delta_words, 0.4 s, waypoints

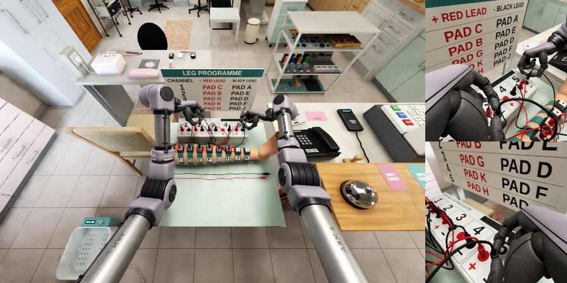R 168 625 454, -54 78 -33, -45 7 89, 0, tips 15 36 108, 22 56 110, 5 45 63, -12 43 56, -28 40 50. L -57 507 392, 47 80 -37, -43 -16 -89, 0, tips 15 -35 109, 22 -56 110, 5 -45 62, -12 -43 55, -28 -40 50. Base. Head 0 60. Camera 1579, 0 87 50, 100 0 0

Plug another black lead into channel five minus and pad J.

R right 0 tipaway 0t503509496i499490494m500500500r500500500l500500501 L right 0 close 1t502492497i499510494m500500500r500500500l500500500 B500500500 E501500
